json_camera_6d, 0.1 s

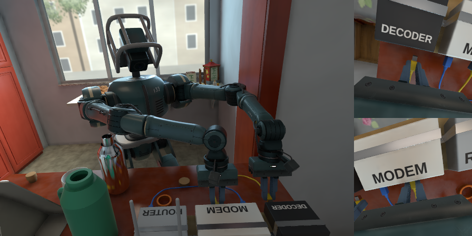R 120 259 573, 7 98 19, -100 6 3, 14. L 285 240 597, 5 98 17, -100 5 3, 14. Base. Camera 533, -6 -93 -37
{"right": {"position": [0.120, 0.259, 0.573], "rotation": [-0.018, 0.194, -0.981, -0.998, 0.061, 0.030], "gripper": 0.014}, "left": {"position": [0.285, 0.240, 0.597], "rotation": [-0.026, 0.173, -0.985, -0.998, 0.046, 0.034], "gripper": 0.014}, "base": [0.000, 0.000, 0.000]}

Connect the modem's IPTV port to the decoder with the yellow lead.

{"right": {"position": [0.120, 0.259, 0.576], "rotation": [-0.016, 0.202, -0.979, -0.998, 0.059, 0.029], "gripper": 0.000}, "left": {"position": [0.284, 0.240, 0.593], "rotation": [-0.017, 0.173, -0.985, -0.998, 0.049, 0.026], "gripper": 0.000}, "base": [0.000, 0.000, 0.000]}
